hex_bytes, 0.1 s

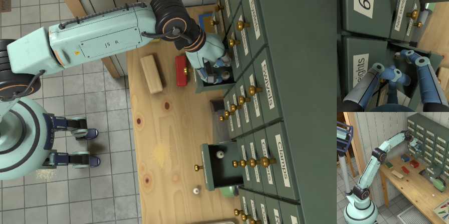R 149 723 261, 59 79 -15, -77 61 20, 38, tips 0 27 104, 25 13 151, -22 11 149. Camera 1128, 0 98 19, 100 0 0

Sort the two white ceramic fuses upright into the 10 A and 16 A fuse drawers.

8078067767F685B78DB74800800800800800800800800800
